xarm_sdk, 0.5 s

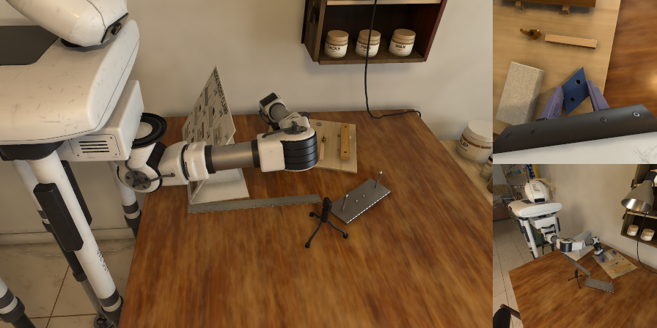R 683 343 826, 46 6 -89, 13 -99 0, 44. Base. Camera 444 -659 1616, 4 76 -65, 100 -5 0
arm.set_servo_cartesian([682.8, 343.0, 826.1, -179.8, -27.5, 7.2])
arm.set_gripper_position(343)
base.move(0.0, 0.0, 0.0)

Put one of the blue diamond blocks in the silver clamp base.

arm.set_servo_cartesian([698.3, 322.0, 887.4, -179.7, -27.5, 13.7])
arm.set_gripper_position(266)
base.move(-0.2, 0.1, 0.0)
